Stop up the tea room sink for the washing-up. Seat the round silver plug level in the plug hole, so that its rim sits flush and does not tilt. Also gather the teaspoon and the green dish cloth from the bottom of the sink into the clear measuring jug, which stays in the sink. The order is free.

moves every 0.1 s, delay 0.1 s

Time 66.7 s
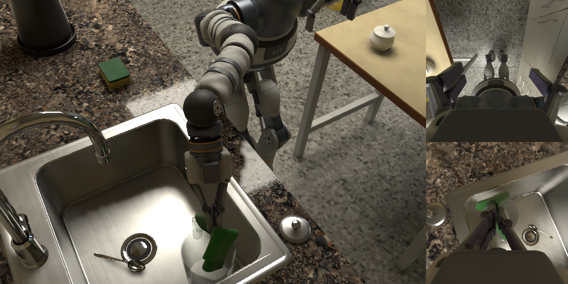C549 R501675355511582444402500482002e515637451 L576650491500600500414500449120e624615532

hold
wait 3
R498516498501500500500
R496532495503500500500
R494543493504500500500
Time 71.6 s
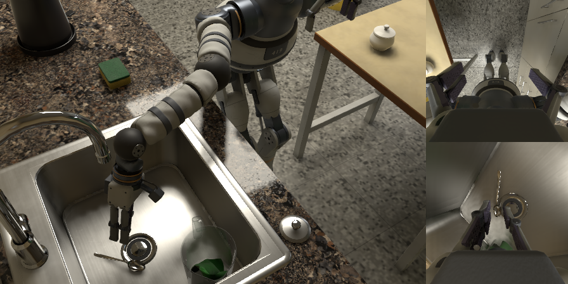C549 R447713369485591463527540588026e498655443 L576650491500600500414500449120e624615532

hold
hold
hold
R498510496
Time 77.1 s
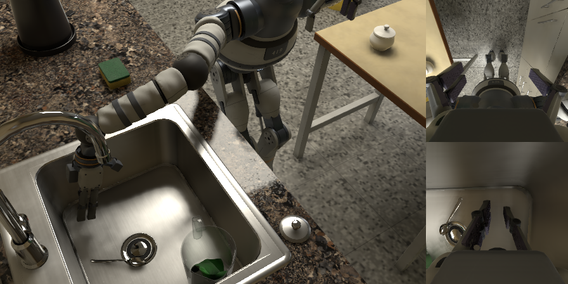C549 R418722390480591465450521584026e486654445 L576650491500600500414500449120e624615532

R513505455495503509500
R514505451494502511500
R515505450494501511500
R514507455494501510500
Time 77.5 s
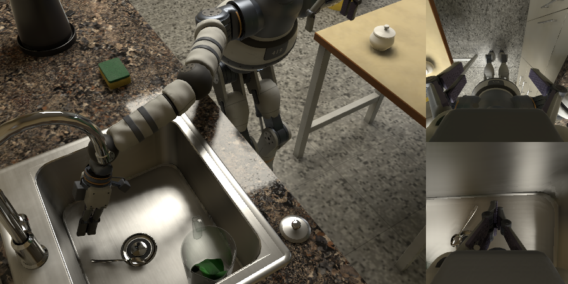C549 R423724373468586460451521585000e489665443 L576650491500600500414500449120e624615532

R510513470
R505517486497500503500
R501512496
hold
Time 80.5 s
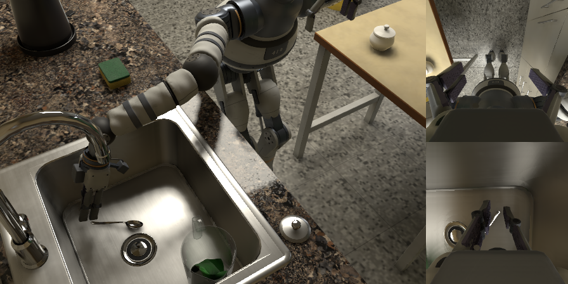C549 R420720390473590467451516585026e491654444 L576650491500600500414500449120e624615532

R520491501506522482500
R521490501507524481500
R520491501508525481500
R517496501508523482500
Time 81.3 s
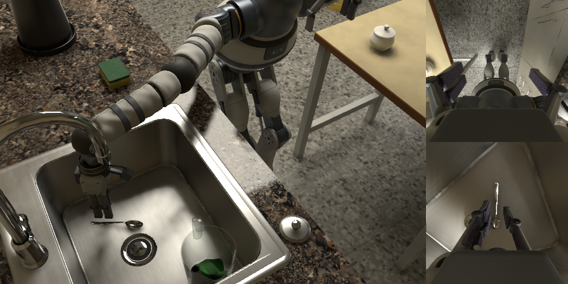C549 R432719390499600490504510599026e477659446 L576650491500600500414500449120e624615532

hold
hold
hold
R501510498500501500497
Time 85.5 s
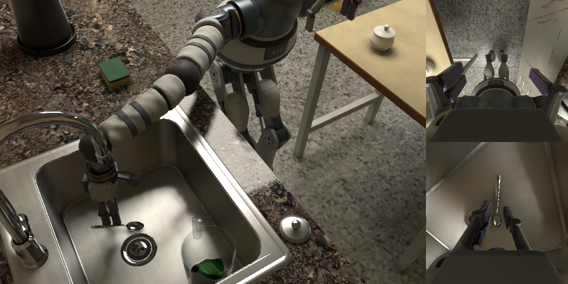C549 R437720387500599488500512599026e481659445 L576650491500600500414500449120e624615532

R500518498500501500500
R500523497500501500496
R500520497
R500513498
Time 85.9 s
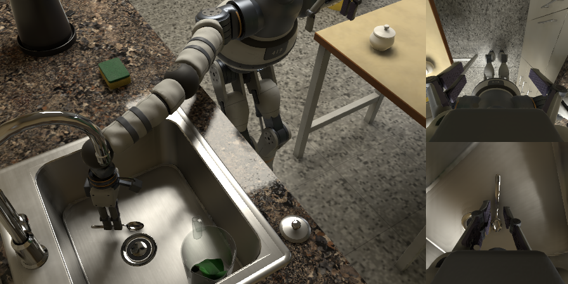C549 R437727386500599488501512599023e479664445 L576650491500600500414500449120e624615532

R500507499500500500478
R500504499
R500503500
hold
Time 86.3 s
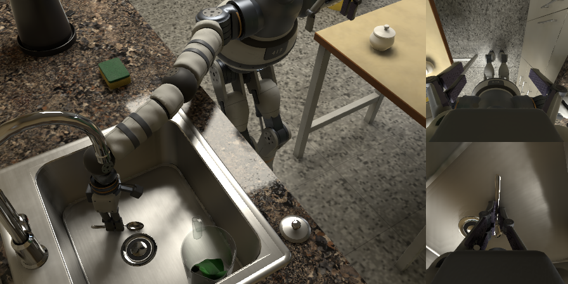C549 R437730386500599488501512599005e479665445 L576650491500600500414500449120e624615532

hold
hold
R502488499499498501500
R507473497498495502500e517482497
R518462492495487504500e530474496
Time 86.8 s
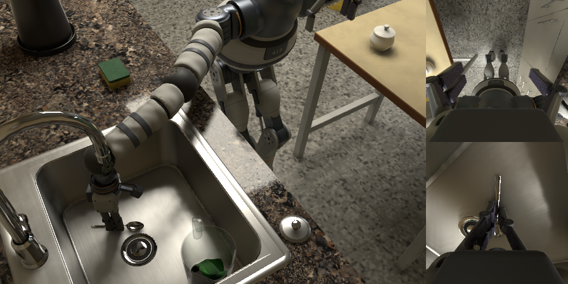C549 R438727385499599487499513599005e482661445 L576650491500600500414500449120e624615532

R528461487492479507500
R535465482490475509500
R538469480490473510500
R539470480490473511500
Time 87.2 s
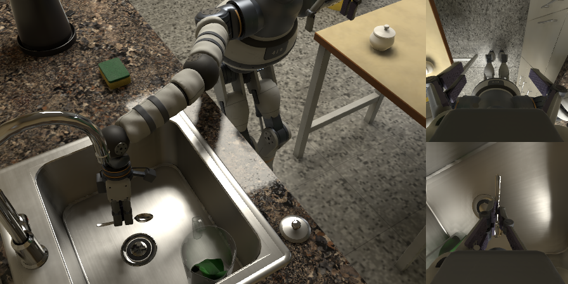C549 R449713380495596474469523592005e499649445 L576650491500600500414500449120e624615532

R537469480490474511500
R536466480489474510500e529480510
R536464481489474509500e525482511
R536464482489474509500
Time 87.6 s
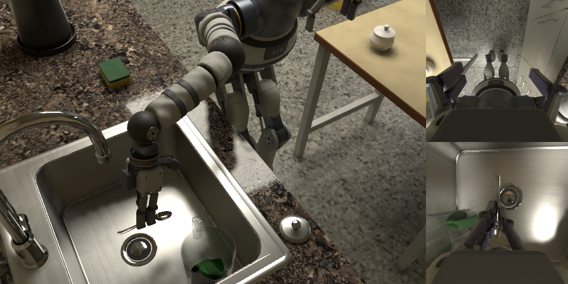C549 R464699372494590458434528570005e511641449 L576650491500600500414500449120e624615532

R536465482489474509500
R537466480488475509500
R539470478488475510500
R540476475487475511500
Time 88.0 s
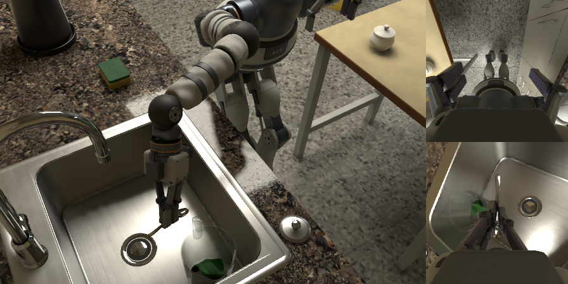C549 R479685364501582443411527537005e517634453 L576650491500600500414500449120e624615532

R538482474486477512500e511498504
R532491477487481510500e511503502
R524499483489487508500e509504500
R513504490494493504500
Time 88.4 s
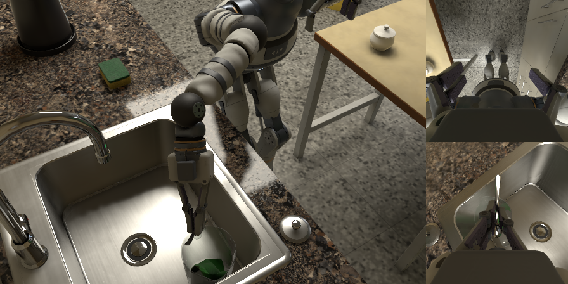C549 R494679355508571431401516505005e521635454 L576650491500600500414500449120e624615532

R504502496
hold
hold
hold
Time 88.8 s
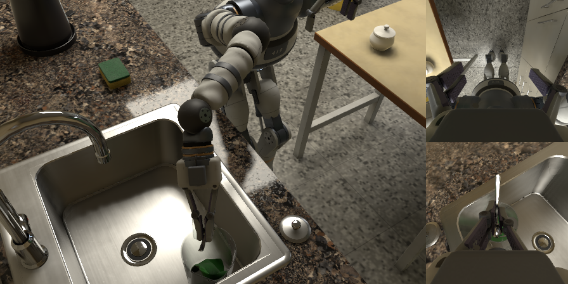C549 R496680353509569428401513500005e521635454 L576650491500600500414500449120e624615532

R500514500499500500500
R500528500499500499500
R499537500
R499537500
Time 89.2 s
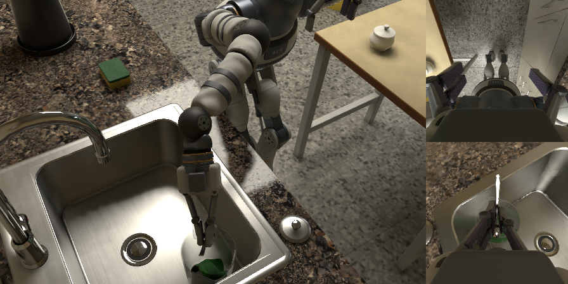C549 R496689353510568428401514500005e521637453 L576650491500600500414500449120e624615532

R500535501500500499500
R500531501500500499512e501513494
R499520501
hold
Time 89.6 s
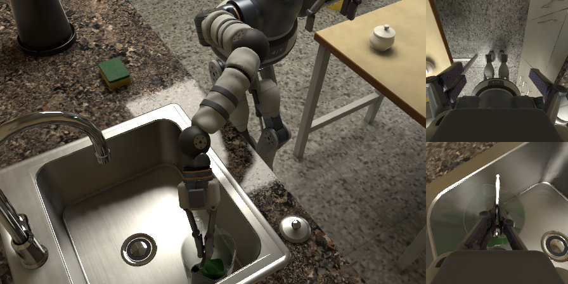C549 R496701353510568427401515500005e521642451 L576649491500600500414500449120e624615533

hold
R500500500
hold
hold
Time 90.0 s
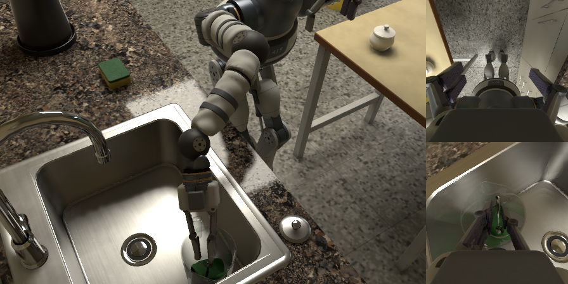C549 R496701353510568428401515500018e521642451 L576650491500600500414500449120e624615532

hold
hold
R501488505
R502475510
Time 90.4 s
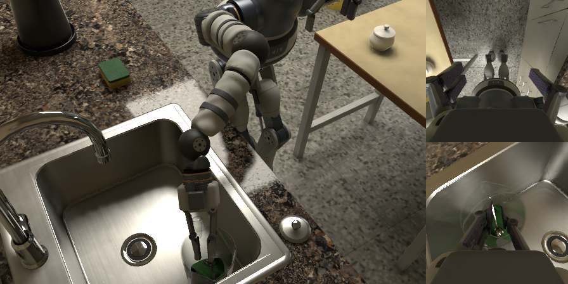C549 R496700353510568428401515500018e522641452 L576650491500600500414500449120e624615532

R509463514502498501500
R518461514505497502500
R532467511508496503500e519491515
R543476508509495504509e521501510
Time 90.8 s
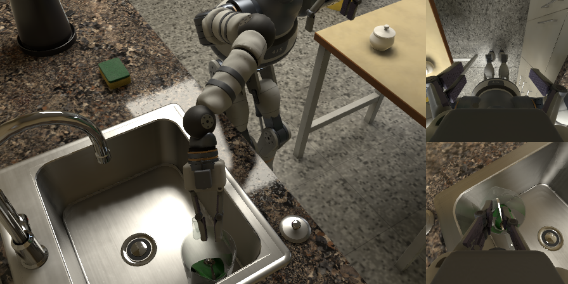C549 R503685359511572432401513498018e527633458 L576650491500600500414500449120e624615532

R549481509510493505500e520504508
R550480511509493506518
R551484513509492506500
R551487512509492506511
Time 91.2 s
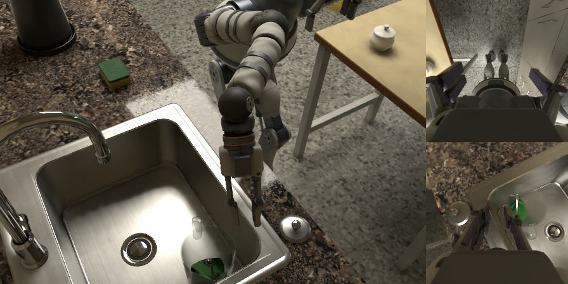C549 R522678363511581443401506490036e534634461 L576650491500600500414500449120e624615532

R549485512509492505500
R545485512508493505500
R534494507506495503500
R523505500504497502500
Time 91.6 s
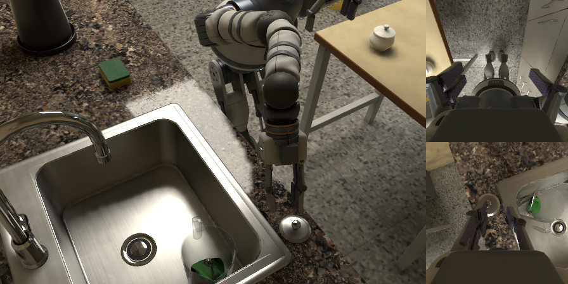C549 R540673368509588453402500481040e536636461 L576650491500600500414500449120e624615532

R511508497502498500500
hold
hold
R500499500
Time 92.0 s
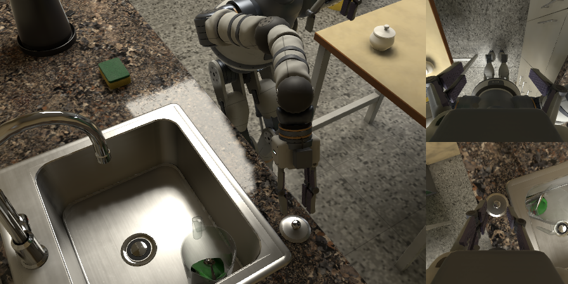C549 R543675367510588454402500479040e535638460 L576650491500600500414500449120e624615532

hold
hold
R501509494
R502519489500500500495
R503524487
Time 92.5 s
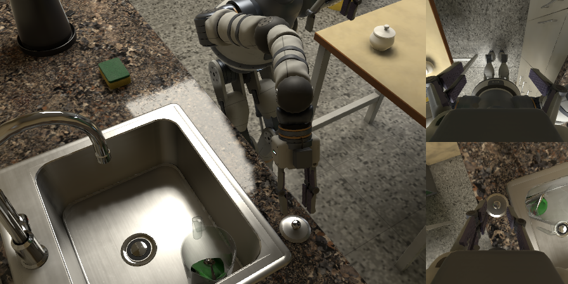C549 R543677366510588454402500479040e534640457 L576650491500600500414500449120e624615532

R503521488
R502512493
hold
hold
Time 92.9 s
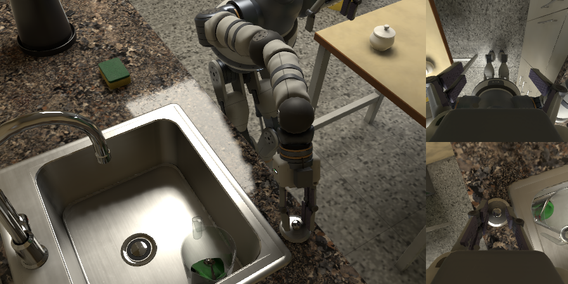C549 R544684362510589454402500479035e532644455 L576650491500600500414500449120e624615532

R500500500500500500465
hold
hold
hold
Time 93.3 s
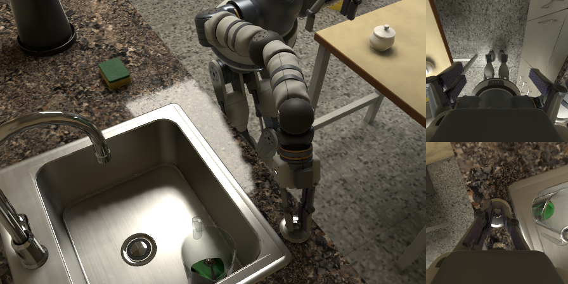C549 R544684362510588454402500479019e532644455 L576650491500600500414500449120e624615532

hold
hold
R491489502498502499500
R479480506496504498500e512483514
R463481511495506498500e515478519
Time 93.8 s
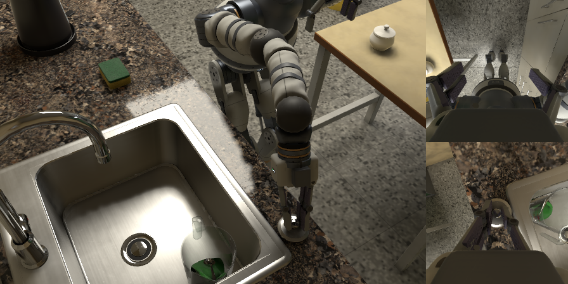C549 R540680363510587452402501482019e534641457 L576650491500600500414500449120e624615532

R451491514495508498500e514481520
R445497512496510499500e505482514
R443502511499512500500e496488505
R442502509503513500500e486493495
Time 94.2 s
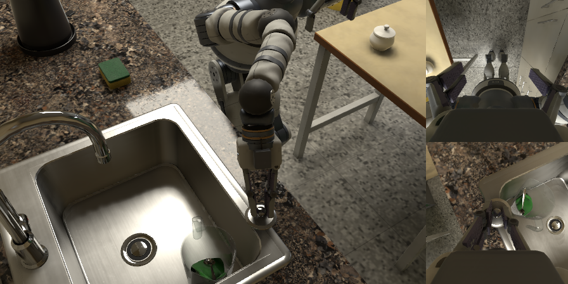C549 R520678368506584446400503494019e536634463 L576650491500600500414500449120e624615532

R441503507505513500500e480498488
R441506505506512500500
R443511505505512500500
R445516506503512501500
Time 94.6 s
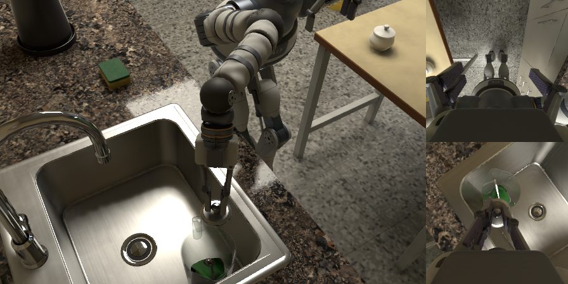C549 R496681370498588452401504512019e527633458 L576650491500600500414500449120e624615532

R446521507501512501500
R448523506500511502500e486509489
R448526506500511502500e484512487
R450528504500511502500e482515486
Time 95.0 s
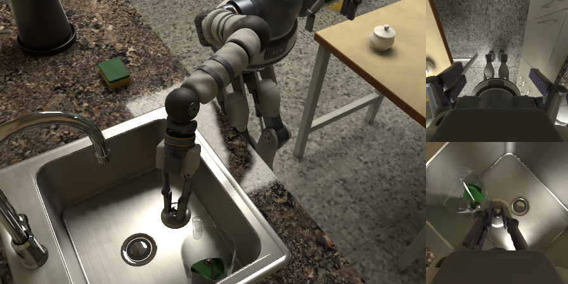C549 R474690372489588454404502527019e520636453 L576650491500600500414500449120e624615532

R453532502500511501500
R459537499500509501500
R467539497500506501500
R479535496500504501500
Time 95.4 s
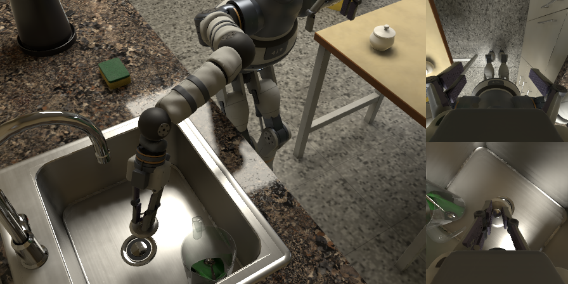C549 R457705372482588457408500539019e511644448 L576650491500600500414500449120e624615532

R490527495
R497515496
R500505498500500500500
hold
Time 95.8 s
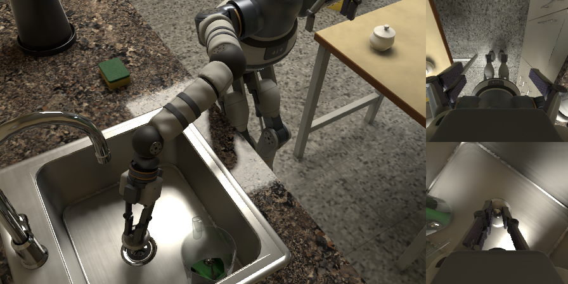C549 R454712371481588457409500541019e508648446 L576650491500600500414500449120e624615532

hold
hold
R500509500
R500518500e501511497
R500524500
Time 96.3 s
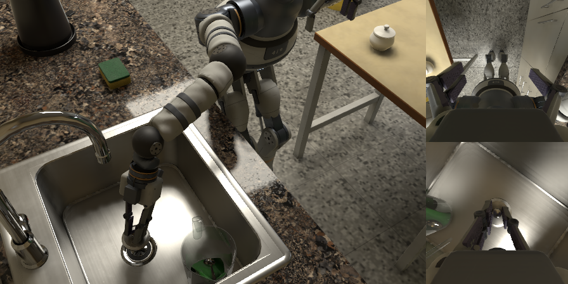C549 R454714371481588457409500541019e508650445 L576650491500600500414500449120e624615532

R501524500
R500521500
R500520501
R500516500
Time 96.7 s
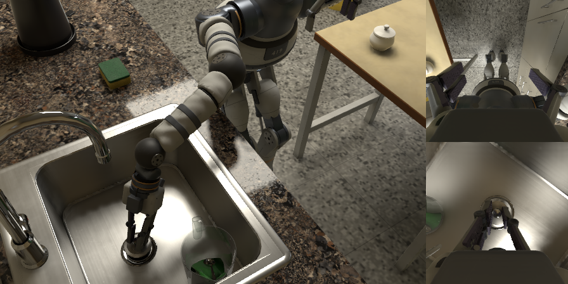C549 R454724371481588457409500541019e508654444 L576650491500600500414500449120e624615532

R500512500
R500509500
R500510501
hold
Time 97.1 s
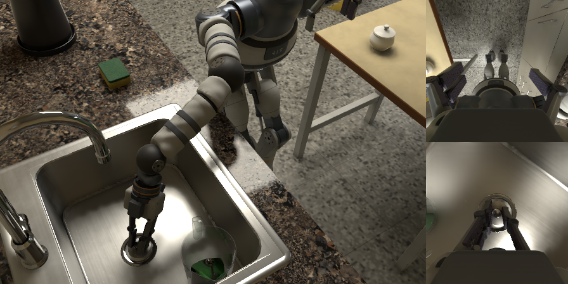C549 R454727371481588456409500541019e507655444 L576649492500600500414500449120e624615532

R500510501
hold
hold
R500505501
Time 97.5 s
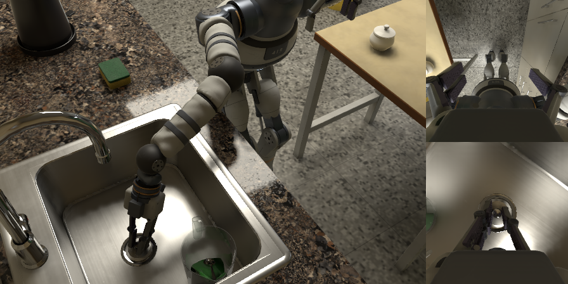C549 R454727371481588456409501541019e507655444 L576650492500600500414500449120e624615532

R500503501502500500515
R500502501
hold
hold
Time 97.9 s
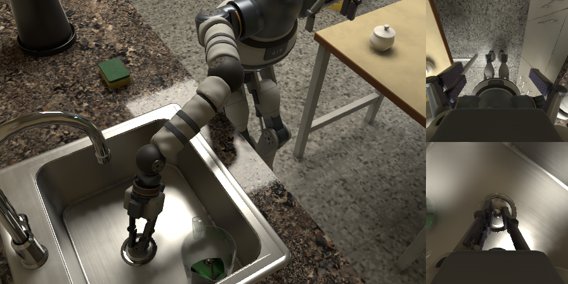C549 R454727371481588457409500541021e507655444 L576650491500600500414500449120e624615532

hold
hold
hold
hold
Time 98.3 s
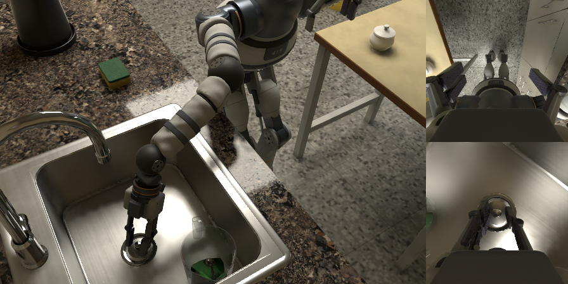C549 R454727371481588457409500541033e507655444 L576650491500600500414500449120e624615532

R502488503e505493502
R503473507e511485505
R504457510
R504450512
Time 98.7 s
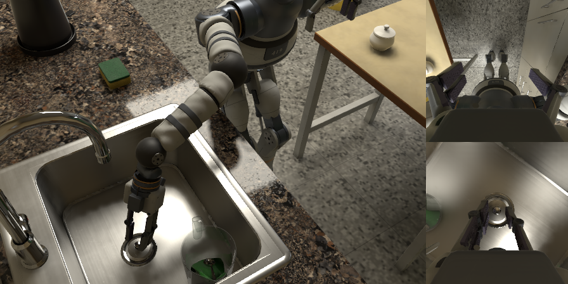C549 R455718373481588457409500541034e511650446 L576650491500600500414500449120e624615532

R504446513
R504446513500501500505
R504444514e509473514
R504446514501500500522e508477514
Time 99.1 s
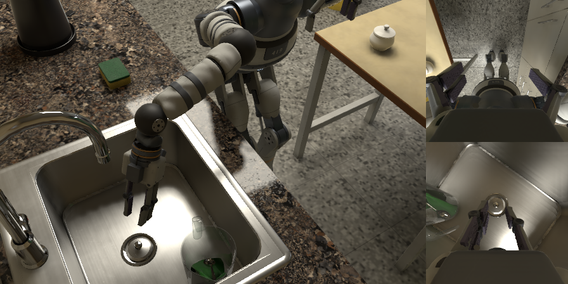C549 R457696379481588457409500541034e515637451 L576650491500600500414500449120e624615532

R504446513e505478514
R504447513501500500536e502478514
R504453512e501482512
R503464509500500500500
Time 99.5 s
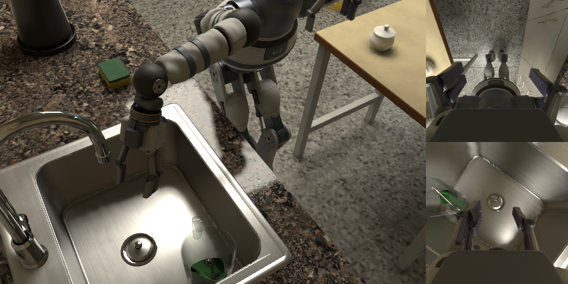C549 R458675384481588457409500541070e516628457 L576650491500600500414500449120e624615532

R501480505
hold
R500499500
hold
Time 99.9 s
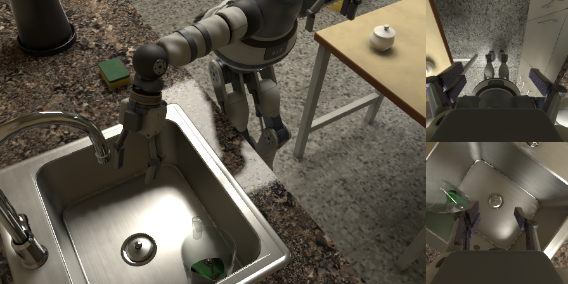C549 R459670385481588457409500541070e516626459 L576650491500600500414500449120e624615532

hold
hold
hold
hold
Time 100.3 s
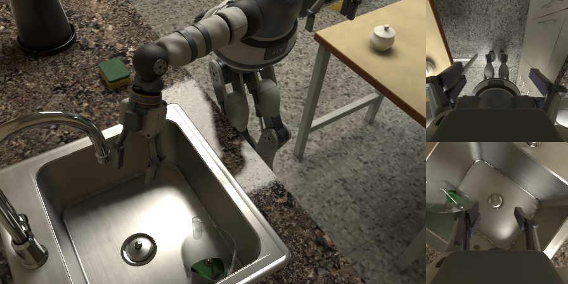C549 R459670385481588457409500541070e516626458 L576650491500600500414500449120e624615532

hold
hold
hold
hold
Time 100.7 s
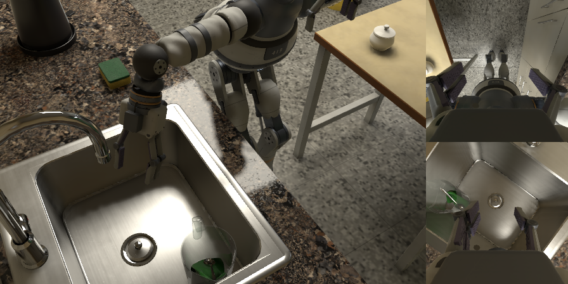C549 R459670385481588457409500541070e516626458 L576650491500600500414500449120e624615532

done
